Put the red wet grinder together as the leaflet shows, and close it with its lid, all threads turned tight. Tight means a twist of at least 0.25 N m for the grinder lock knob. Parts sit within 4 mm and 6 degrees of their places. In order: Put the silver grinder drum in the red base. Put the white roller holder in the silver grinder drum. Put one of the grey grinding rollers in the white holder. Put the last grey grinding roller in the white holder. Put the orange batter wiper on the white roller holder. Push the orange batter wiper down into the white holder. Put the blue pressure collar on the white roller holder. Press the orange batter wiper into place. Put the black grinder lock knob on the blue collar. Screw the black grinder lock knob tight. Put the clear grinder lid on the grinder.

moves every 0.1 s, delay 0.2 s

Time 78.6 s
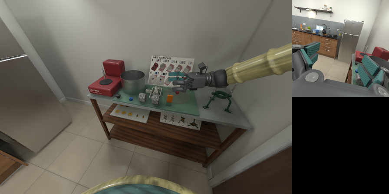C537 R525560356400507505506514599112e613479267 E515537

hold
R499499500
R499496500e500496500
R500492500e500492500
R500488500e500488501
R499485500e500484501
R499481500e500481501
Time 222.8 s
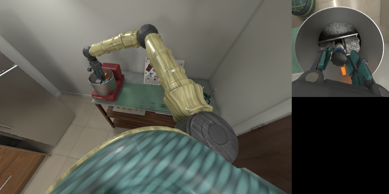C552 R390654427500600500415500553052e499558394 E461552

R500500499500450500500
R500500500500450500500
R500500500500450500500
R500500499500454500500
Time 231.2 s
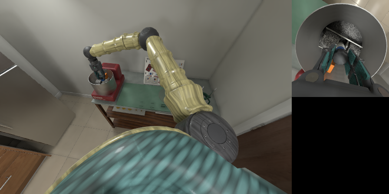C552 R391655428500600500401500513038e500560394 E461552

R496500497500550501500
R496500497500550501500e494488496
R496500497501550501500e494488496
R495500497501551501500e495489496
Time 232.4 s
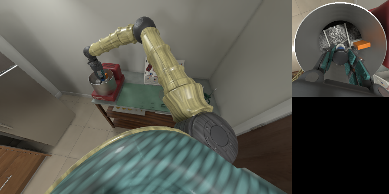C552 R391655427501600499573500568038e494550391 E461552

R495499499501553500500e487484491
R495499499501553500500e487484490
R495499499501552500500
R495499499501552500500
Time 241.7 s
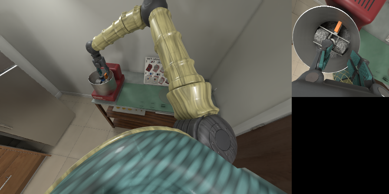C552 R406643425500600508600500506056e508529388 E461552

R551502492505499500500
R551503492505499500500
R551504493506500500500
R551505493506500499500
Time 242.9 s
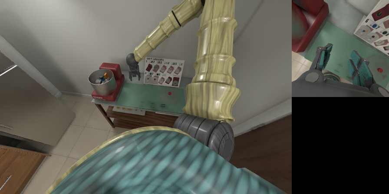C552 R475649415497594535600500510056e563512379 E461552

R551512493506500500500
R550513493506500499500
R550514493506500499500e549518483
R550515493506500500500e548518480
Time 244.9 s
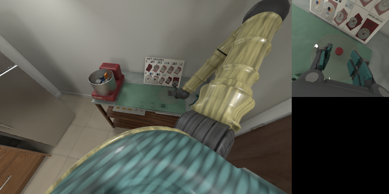C552 R560686403491574567599500514056e608531367 E461552

hold
hold
R498504506
R497510513
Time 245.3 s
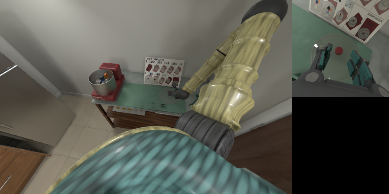C552 R560686403491574567599499514056e608531367 E461552

R497514517
R496514517
R497512513
R498508509
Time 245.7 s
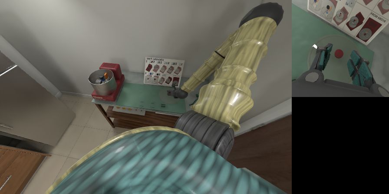C552 R559690408491574567599499514056e609536369 E461552

R498505505
R498502504501500500460
R499501502500500500460
R499501500500500500460
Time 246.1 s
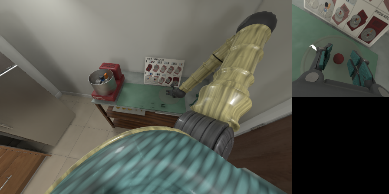C552 R558694413491574567599499514056e611541369 E461552

R499500499500500500462
hold
hold
R496488500500499500500e492486501
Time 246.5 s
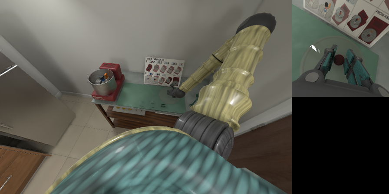C552 R558695413491574567599499514030e611542370 E461552

R491475500500498500500e485471500
R482463501500496500500e480461498
R474457501500495500500e477457496
R467456501500494500500e475458495
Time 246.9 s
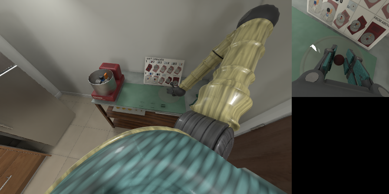C552 R555688413490574566599500516030e607536369 E461552

R462458501500494500500
R459461501500494500500
R458464502500494499500
R456469503500494500500
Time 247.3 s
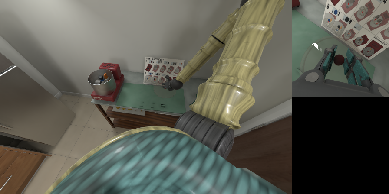C552 R538668414483574565597500525030e592513366 E461552

R455471505500494500500e470476498
R456473505500494500500e466476498
R455476505499494501500e465477498
R452477504499493501500e465480498
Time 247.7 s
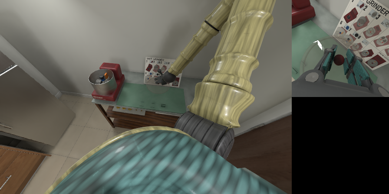C552 R523656416479574563594499533030e583504367 E461552

R450476503500493500500
R449477502500494500500
R450480502500494500500
R450482503500494500500e460486495
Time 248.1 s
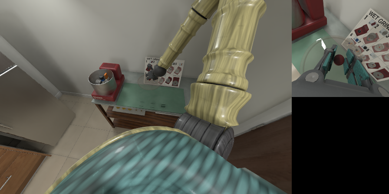C552 R501646418473575560591499542030e566495366 E461552

R449483504500494500500e459487494
R448483504500494500500e460489494
R448484503500494500500e462490494
R449485503500493500500e462493494
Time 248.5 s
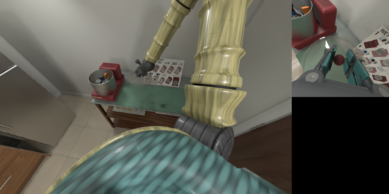C552 R476638420468575557586499550030e543486363 E461552

R449487503500493500500e463495494
R448488503500494501500e463497494
R448489503500494501500e463499494
R448490503500494500500e463500494
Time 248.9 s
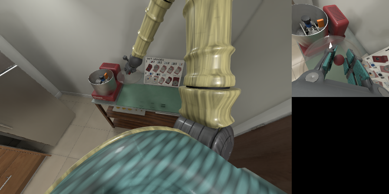C552 R456633422463576554582499557030e529484361 E461552

R448491503500494500500e463502494
R447493503500494500500e464504494
R447494504500494500500
R447496504500494500500
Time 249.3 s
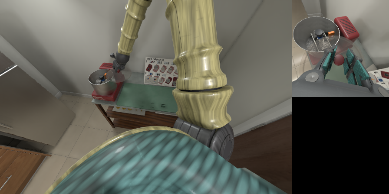C552 R430629424458576550576499565030e507484357 E461552

R448497503500494500500
R448499503500494500500
R451502504500494500500
R459505503500495500500
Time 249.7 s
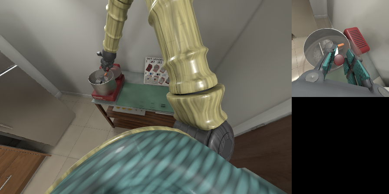C552 R410628426455577546570499571030e495487355 E461552

R469507502500496500500
R480506502
R488503502501499501500
R492502500
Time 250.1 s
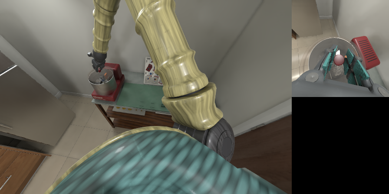C552 R393631427452577542565499576030e482494355 E461552

R495501500500499500500
hold
hold
hold
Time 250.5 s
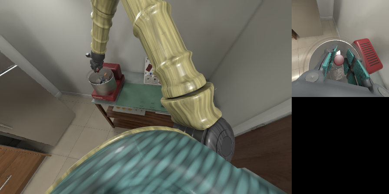C552 R390632428451577542564499577030e479496356 E461552

R500499499
R500500500
R504502500
R507504501
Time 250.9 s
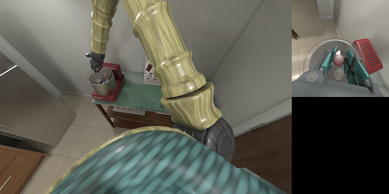C552 R390632428451577542564499577030e479496356 E461552

R506505501501500501500
R503506501
R501506500
R499505499
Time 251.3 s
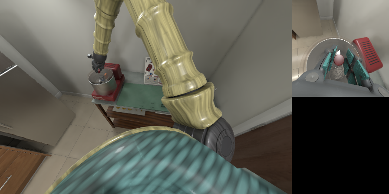C552 R392634428451576542564499577030e481497358 E461552

hold
hold
hold
hold
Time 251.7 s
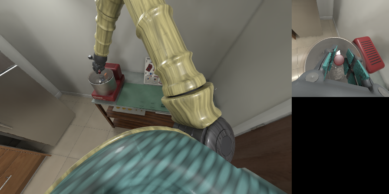C552 R392636428451576542564499577030e482499360 E461552

R500502500
R500504500
R500505500
R500504500
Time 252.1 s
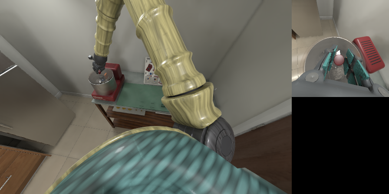C552 R392637428451576542564499577030e482499360 E461552

R499502500
R498501500
R499502500501500501500
R500504499501500502500e505504506
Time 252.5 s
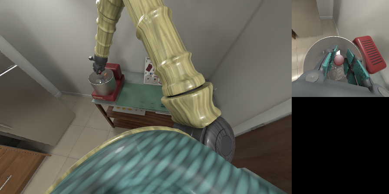C552 R391639428451576542564499577030e482501361 E461552

R502504499501500502500
R502504499501500502500
R501502499501500501500
R500500499
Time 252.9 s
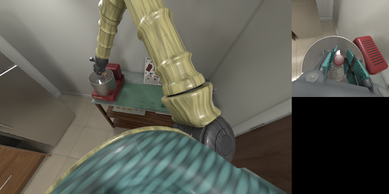C552 R391640428449574543564499577030e483502363 E461552

R500500499
hold
R500500499500500500525
hold
hold
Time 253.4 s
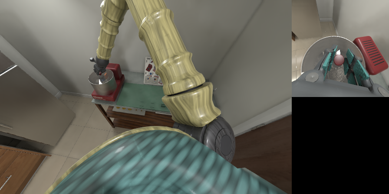C552 R392641428448573544564499577030e484503364 E461552

R500499500
hold
R500499500
R500497499
R503488497
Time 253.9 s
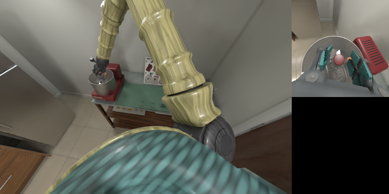C552 R392641428448574544564499577055e485503365 E461552

R507477493
R514468487
R519463484
R521465483
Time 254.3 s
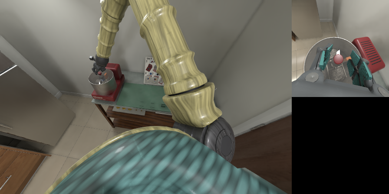C552 R394634426448573544564499577055e489495360 E461552

R519471485
R513480489
R508486492
R505492494
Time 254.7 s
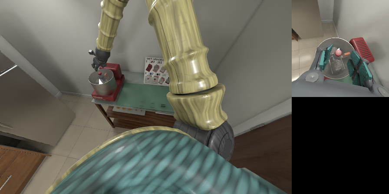C552 R402620419448573544564499577055e497484353 E461552

R503494497
R502497499
hold
hold
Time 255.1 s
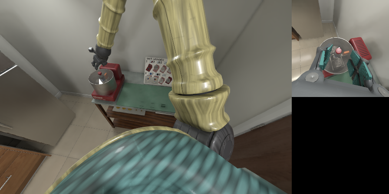C552 R404616417448573544564499577055e499481350 E461552

hold
hold
hold
hold
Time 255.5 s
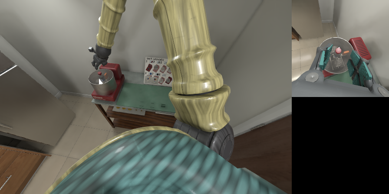C552 R405616417448573544564499577055e499481350 E461552

hold
hold
hold
hold
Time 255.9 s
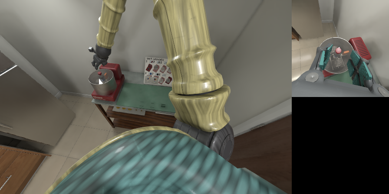C552 R405616417448574544564499577055e499481350 E461552

done
